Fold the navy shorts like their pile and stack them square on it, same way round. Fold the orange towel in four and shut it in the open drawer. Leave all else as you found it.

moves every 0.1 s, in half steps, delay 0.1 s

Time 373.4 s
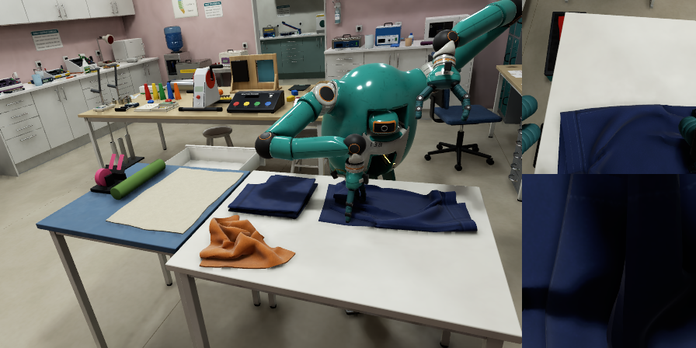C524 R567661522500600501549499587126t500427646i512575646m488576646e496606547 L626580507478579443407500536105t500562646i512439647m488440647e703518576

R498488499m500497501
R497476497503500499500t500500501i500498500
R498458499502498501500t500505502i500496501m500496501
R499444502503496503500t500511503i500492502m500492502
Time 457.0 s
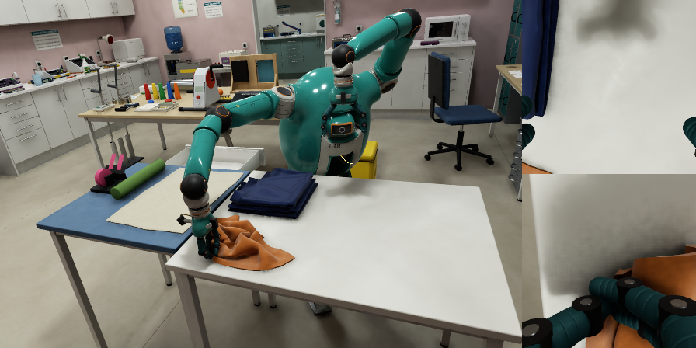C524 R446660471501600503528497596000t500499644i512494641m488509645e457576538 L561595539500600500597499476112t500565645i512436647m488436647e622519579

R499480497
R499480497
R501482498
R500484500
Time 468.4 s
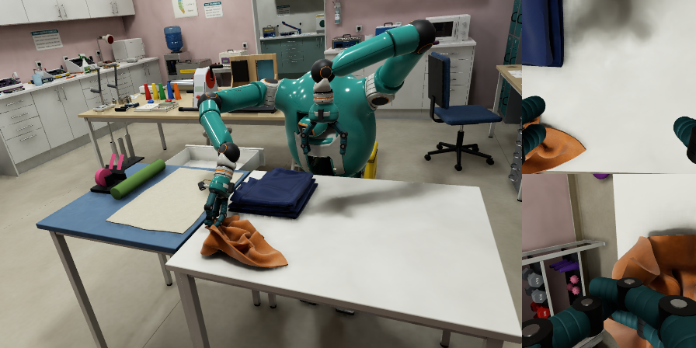C524 R448639480472567431525574562000t500499643i512494641m488509645e444574588 L538603509497599489592498460094t500557645i512446647m488445647e610528529

L451532442492512503500t500493500i500505500
L452534444492512503500t500497500i500505500m500505500
L451536446490510502500t500495500i500505500m500505500
L452538449493510501500t500493500i500505500m500505500
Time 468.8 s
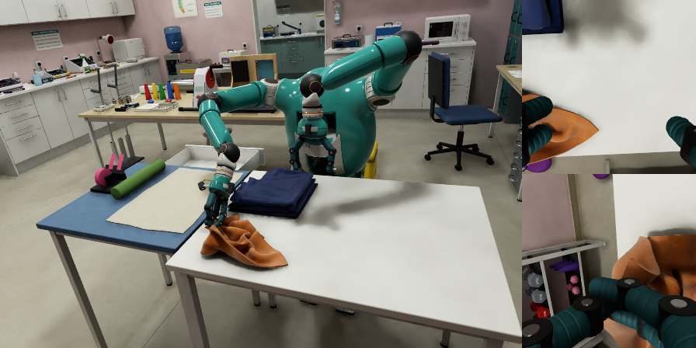C524 R448639480472567431525574562000t500499643i512494641m488509645e444574588 L527610495494599484588497452083t500551646i512452647m488450647e599534524

L453538452495510502500t500495500i500505500m500505500
L455544452497508501500t500492500i500505500m500505500
L454550454501506498500t500492500i500505500m500505500
L456558457503506497500t500492500i500505500m500505500
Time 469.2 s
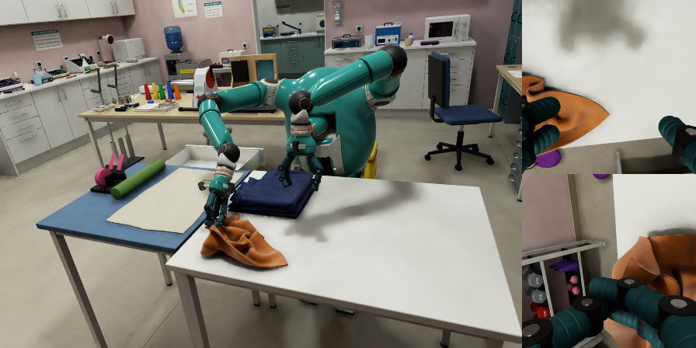C524 R449639480472567431525574562000t500499643i512494641m488509645e444574588 L517619485493598482584496447070t500544646i512457647m488456647e587545521

L457562459503506497500t500496500i500505500m500505500
L459564463503506499500t500495500i500505500m500505500
L464560467503506499500t500495500i500505500m500505500
L472550475t500495500i500505500m500505500
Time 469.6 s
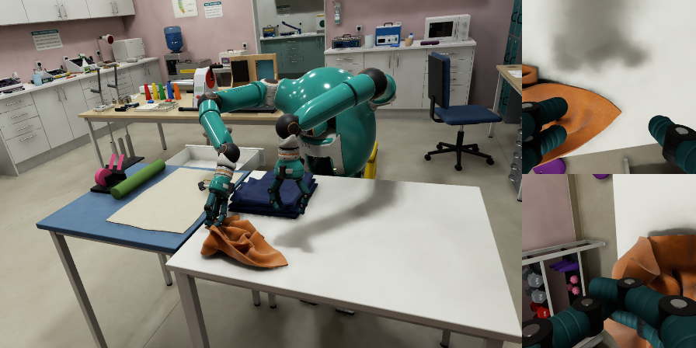C524 R448639480472567431525574562000t500499643i512494641m488509645e444574588 L508633476495599486582496443058t500537646i512463647m488462647e573561521

L477538482500502500500i500505500m500505500
L487520490500502500500i500501500m500501500
Lt500491498i500506499m500506499
Lt500498500i500502500m500502500
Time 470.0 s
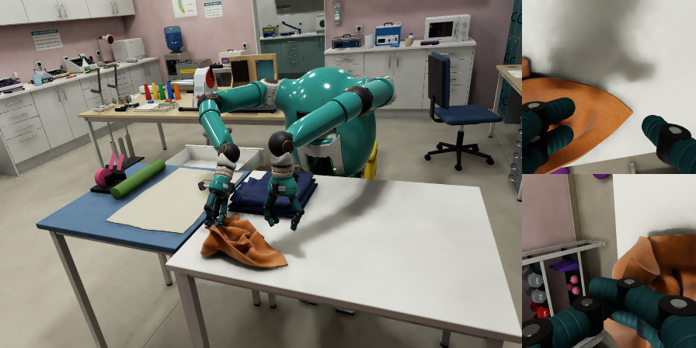C524 R448639480472567431525574562000t500499643i512494641m488509645e444574588 L504640473495599488581497441050t500533646i512467647m488466647e567568522

Lt500501500i500501500m500502500
hold
R503500497 L505500498 B500500499
R509500493500498500500 L511500496500498500500 B500500496
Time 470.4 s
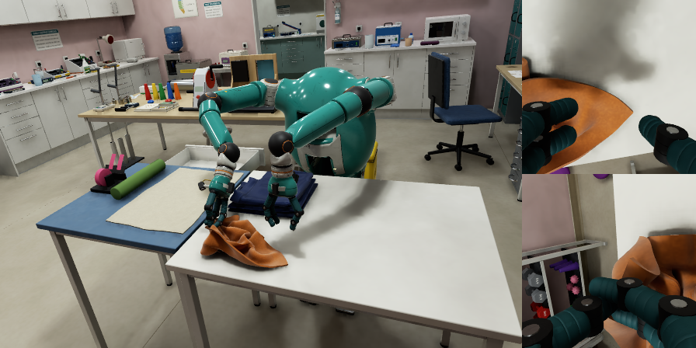C524 R448639480472567431525574562000t500499643i512494641m488509645e444574588 L504640473495599487581497441047t500532645i512469646m488468646e568567522

R516500487500496500500 L516500494500496500500 B500500493
R522500484500496500500 L523500492500496500500 B500500490
R528500480500494500500 L529500489500496500500 B500500487
R532500477500494500500 L536500487500494500500 B500500484
